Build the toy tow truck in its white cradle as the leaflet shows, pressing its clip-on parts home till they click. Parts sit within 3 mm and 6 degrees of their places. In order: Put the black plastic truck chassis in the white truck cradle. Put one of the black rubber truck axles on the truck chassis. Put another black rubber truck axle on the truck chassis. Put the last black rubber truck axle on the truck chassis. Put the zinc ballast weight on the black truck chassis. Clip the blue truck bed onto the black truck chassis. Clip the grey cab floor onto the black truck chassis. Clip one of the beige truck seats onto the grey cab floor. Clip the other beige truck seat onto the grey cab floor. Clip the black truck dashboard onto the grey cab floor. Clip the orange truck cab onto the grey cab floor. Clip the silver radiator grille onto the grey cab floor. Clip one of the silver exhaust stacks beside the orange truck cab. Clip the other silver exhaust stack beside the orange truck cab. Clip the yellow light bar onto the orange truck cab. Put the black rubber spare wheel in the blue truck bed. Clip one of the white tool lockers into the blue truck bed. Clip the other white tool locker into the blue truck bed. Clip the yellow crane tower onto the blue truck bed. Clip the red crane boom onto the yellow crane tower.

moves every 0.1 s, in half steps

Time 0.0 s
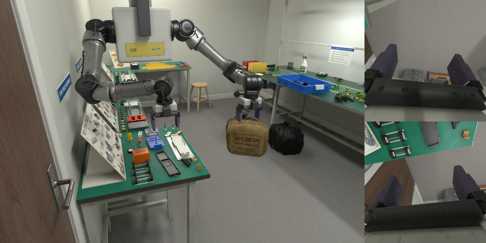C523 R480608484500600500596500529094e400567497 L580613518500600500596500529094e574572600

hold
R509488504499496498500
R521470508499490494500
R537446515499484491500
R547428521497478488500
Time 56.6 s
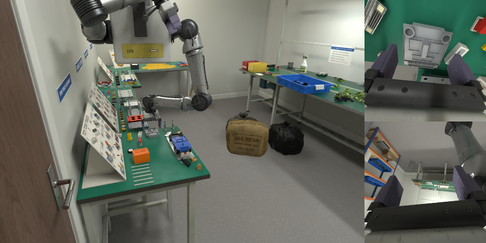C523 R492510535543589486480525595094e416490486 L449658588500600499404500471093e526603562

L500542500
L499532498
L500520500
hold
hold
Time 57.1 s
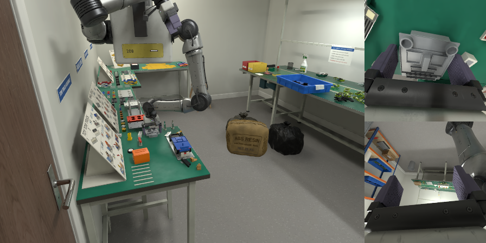C523 R492510535543589486480525595094e416490486 L449665588500600500404500471093e525604563

hold
L500500500500500500460
L500500500500500500460
L500500500500500500460
L500500500500500500460
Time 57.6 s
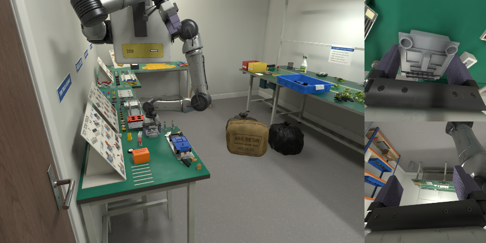C523 R492510535543589486480525595094e416490486 L449665588500600500404500471084e525604563

L500500500500500500490
L500500500500500500490
L500498500500500500490
L500492500
L502478499
L505460497
L519444489
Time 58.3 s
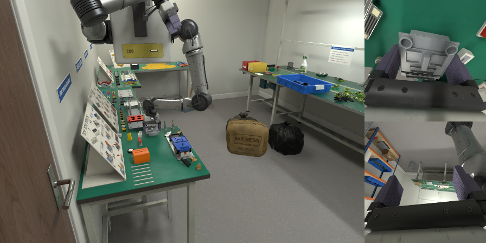C523 R492510535543589486480525595094e416490486 L449662588500600500404500471083e526603562

L538430478
L560432464
L577442454
L588458448
L592474448e594446463
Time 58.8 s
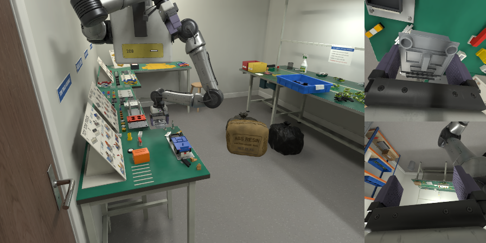C523 R492510535544589486480525595094e416490486 L465645579500600500404500471083e543596555

L596488445
L595500444
L581514452
L558528465
L533532481
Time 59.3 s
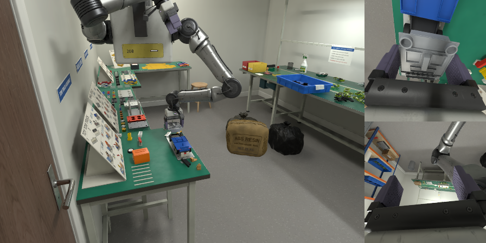C523 R492510535544589486480525595094e416490486 L487647566500600500404500471083e564581550

L512524493
L502514499
hold
L500500500
hold
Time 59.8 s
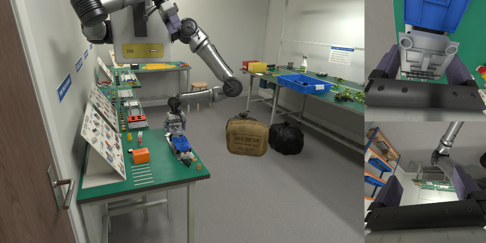C523 R492510535543589486480525595094e416490486 L488650565500600500404500471083e565580550

hold
L500508500500502500500
L501518502
L501526502
L500528500
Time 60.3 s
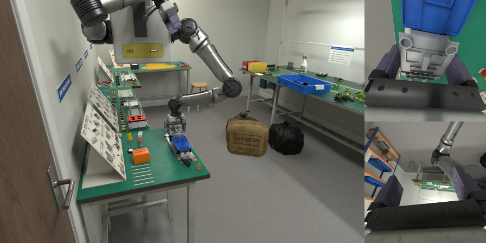C523 R492510535543589486480525595094e416490486 L488654565500600500404500472083e564581550

L500524500498500501500
L500516500
L500518500
L497522499
L497524499
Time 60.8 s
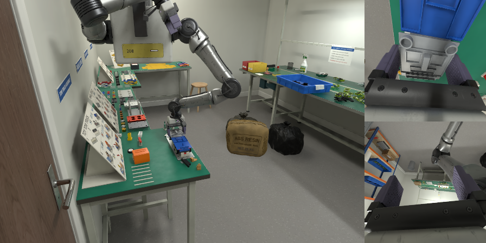C523 R492510535544589486480525595094e416490486 L489657565501600500404502472083e563582551

L497522499
L497520499
hold
hold
L497520499
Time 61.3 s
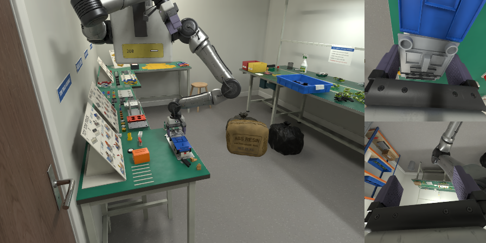C523 R492510535544589486480525595094e416490486 L488657565501600500404501472083e563582551

L499522498
hold
hold
L500524500
L500526500
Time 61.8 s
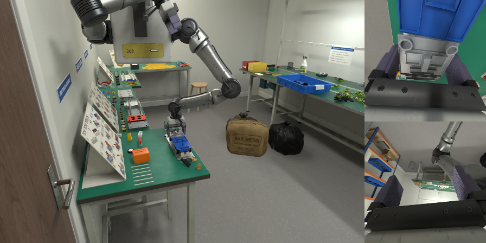C523 R492510535544589486480525595094e416490486 L488658565500600500404501472083e563582551

hold
hold
hold
L500524500
L500526500
L500526500
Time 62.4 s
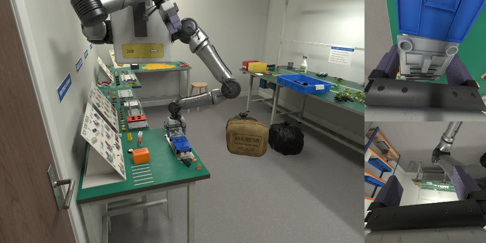C523 R492510535544589486480525595094e416490486 L488658565500600500404500472083e563583551

hold
hold
L500512500
L500502500
L500498500
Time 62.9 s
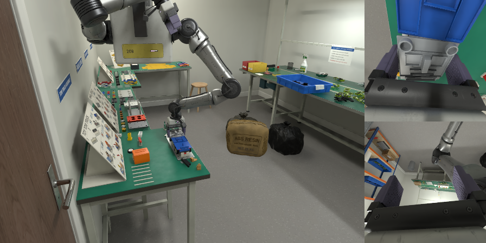C523 R492510535543589486480525595094e416490486 L488658565499600500404499472083e563582551

hold
L500502500
hold
hold
L500504500500500500511
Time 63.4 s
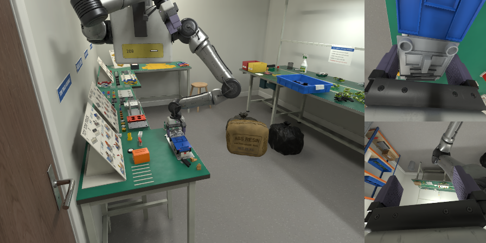C523 R492510535543589486480525595094e416490486 L488658565499600499404499472083e563582551

hold
hold
hold
hold
hold
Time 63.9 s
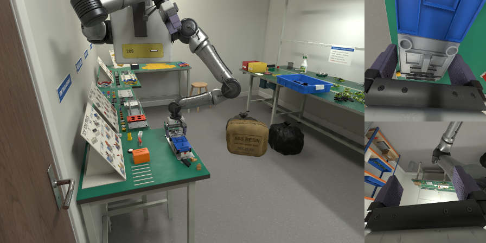C523 R492510535543589486480525595094e416490486 L488658565499600499404499472094e563582551

hold
L500498500
L500494500
L502494499
hold
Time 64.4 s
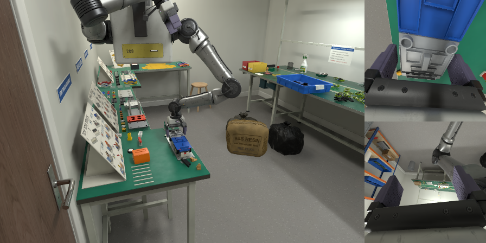C523 R492510535543589486480525595094e416490486 L488657565499600499404499472094e564582551

hold
L498500501
hold
hold
L499500503502500499500
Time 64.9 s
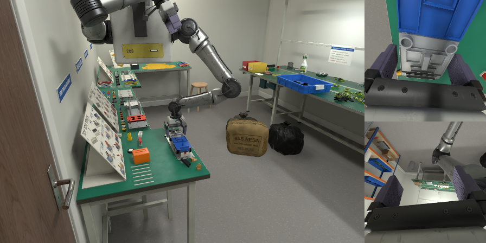C523 R492510535543589486480525595094e416490486 L488657565499600499404499472094e564582551

L499502503502500499460
L499502503502500499460
L500500500500500500460
hold
hold
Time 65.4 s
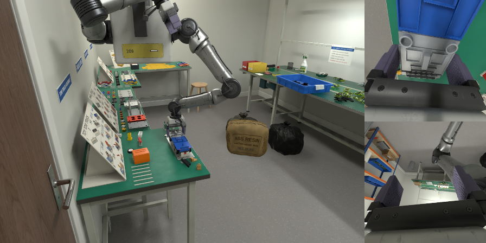C523 R492510535543589486480525595094e416490486 L488657565500600500404500472084e563582551

L500502500500500500460
L500502500500500500490
L500500500500500500490
L500500500500500500490
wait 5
L500504500
L500506500
L500510500
L500514500
L500516500
L500518500
hold
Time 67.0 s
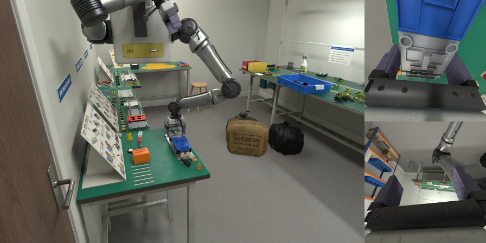C523 R492510535544589486480525595094e416490486 L488657565500600500404500472083e563582551

hold
L500508500
L500502500500500500510
L500500500
hold
hold
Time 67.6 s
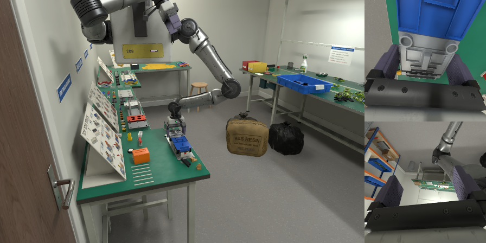C523 R492510535543589486480525595094e416490486 L488657565500600500404500472091e563582551

hold
hold
hold
L501494502
L500484500
L502466496
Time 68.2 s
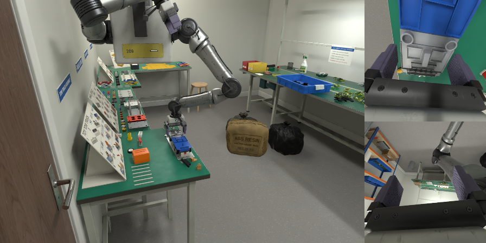C523 R492510535543589486480525595094e416490486 L488656566500600500404500472093e564582551

L505454488500502500460
L518452459500504500460
L530458429500504500460
L538468408500506500500
L541480404500506500460
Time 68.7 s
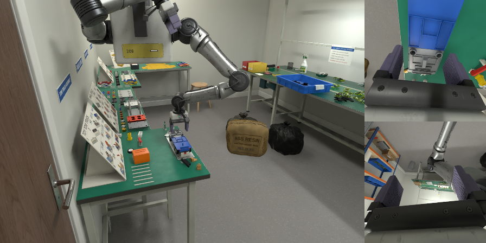C523 R492510535544589486480525595094e416490486 L494644550500600500403500476071e571573545

L542492403500506500461
L541498401500506500500e520448463
L542500398499506498500
L543504400499506498500
L542508403500508500500
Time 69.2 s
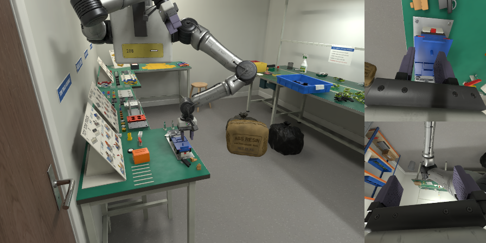C523 R492510535543589486480525595094e416490486 L505644524500600500402500481036e576560536

L541512401500508500500
L540516399500506500500
L539520402500506500500
L537526410500506500500
L535532419500506500500
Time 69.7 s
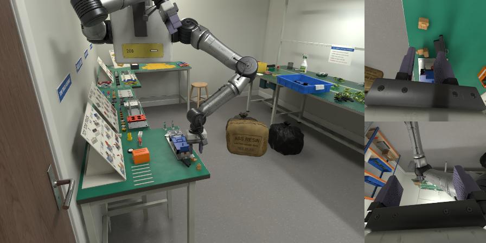C523 R492510535543589486480525595094e416490486 L515650499500600501401500487036e574555529

L525536441
L515534463497502499500
L505520485
L501506497
hold
hold
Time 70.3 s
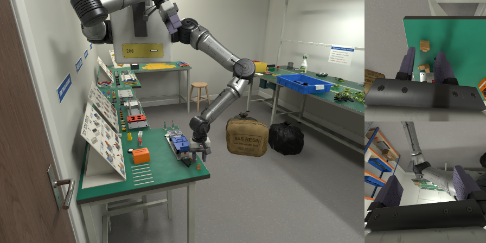C523 R492510535543589486480525595094e416490486 L518655492500600500401500489036e571557526

hold
hold
L503516501502496499500
L503532501503494501500
L499542503
L498542501
